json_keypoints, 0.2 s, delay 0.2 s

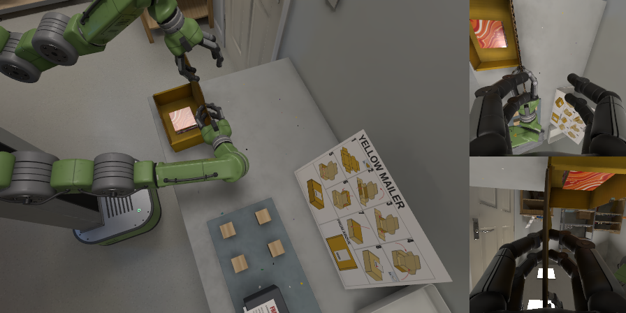R 631 -71 174, -4 96 -28, -99 -6 -8, 0, tips 18 -6 146, 18 6 146, -18 5 146, -18 -7 146. L 654 -29 335, 38 -12 -92, 92 6 38, 58, tips 18 37 146, 18 -37 146, -18 -37 147, -18 37 147. Base. Camera 554 -523 885, 15 34 -93, 94 -33 3
{"right": {"points": [635.4, -186.1, 207.2, 640.8, -70.3, 174.5, 620.9, -71.6, 172.9], "thumb": [18.3, -5.7, 145.6], "index": [18.4, 6.4, 146.3], "middle": [-18.4, 5.3, 145.9], "ring": [-18.4, -6.9, 146.1]}, "left": {"points": [608.5, -14.3, 444.8, 690.4, -26.3, 349.5, 618.1, -31.0, 320.1], "thumb": [18.2, 37.2, 146.5], "index": [18.4, -36.9, 146.3], "middle": [-18.4, -37.2, 146.6], "ring": [-18.4, 37.1, 146.8]}, "base": [0.0, 0.0, 0.000]}

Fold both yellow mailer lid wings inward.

{"right": {"points": [619.0, -193.4, 203.2, 633.6, -77.6, 173.3, 614.2, -78.2, 168.4], "thumb": [18.3, 21.7, 127.6], "index": [18.4, -32.2, 117.4], "middle": [-18.4, -31.4, 118.0], "ring": [-18.4, 31.3, 118.2]}, "left": {"points": [609.0, -14.6, 444.6, 691.0, -26.6, 349.3, 618.4, -31.3, 319.7], "thumb": [18.1, 37.5, 146.5], "index": [18.4, -37.2, 146.3], "middle": [-18.4, -37.1, 146.3], "ring": [-18.4, 37.1, 146.7]}, "base": [0.1, -0.1, 0.000]}
